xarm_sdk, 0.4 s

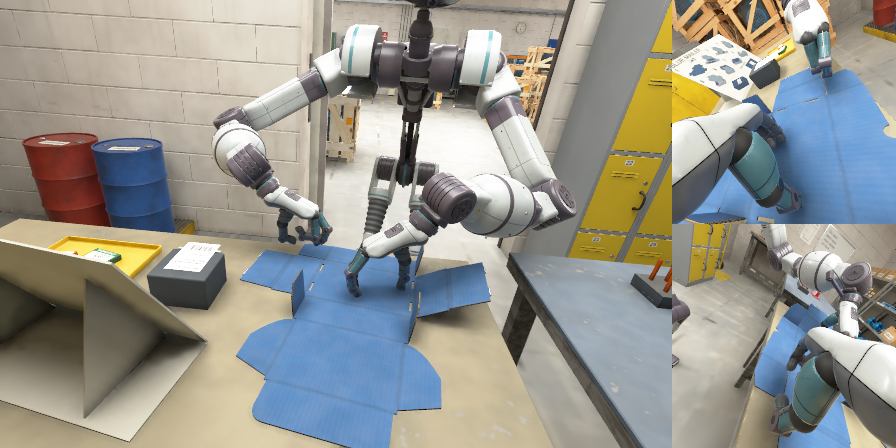R 618 -185 27, 1 12 -99, -2 99 12, 28, tips 24 24 133, 25 91 135, 8 54 93. L 716 31 22, 1 -1 -100, -44 90 -1, 87, tips 21 -2 153, 30 -110 154, 6 -109 154. Base. Camera 1394 99 498, -87 -23 -44, -28 96 6
right.set_servo_cartesian([617.9, -184.7, 27.0, 173.0, 0.8, -178.7])
right.set_gripper_position(202)
right.move_thumb(24.4, 24.3, 133.3)
right.move_index(24.5, 91.5, 135.1)
right.move_middle(8.4, 54.4, 93.2)
left.set_servo_cartesian([715.5, 30.9, 21.9, -179.5, 0.3, -153.6])
left.set_gripper_position(620)
left.move_thumb(21.1, -2.4, 152.6)
left.move_index(29.8, -109.8, 154.3)
left.move_middle(5.5, -109.3, 153.7)
base.move(0.0, 0.0, 0.0)

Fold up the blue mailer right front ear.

right.set_servo_cartesian([600.6, -182.2, -0.3, 172.8, 0.4, -178.6])
right.move_thumb(24.6, 24.3, 133.3)
right.move_index(24.4, 91.8, 135.0)
right.move_middle(8.4, 53.6, 93.2)
left.set_servo_cartesian([715.0, 31.4, 8.3, -179.5, 0.1, -153.8])
left.set_gripper_position(601)
left.move_thumb(21.0, -5.9, 153.2)
left.move_index(30.0, -109.0, 154.6)
left.move_middle(5.4, -110.3, 153.9)
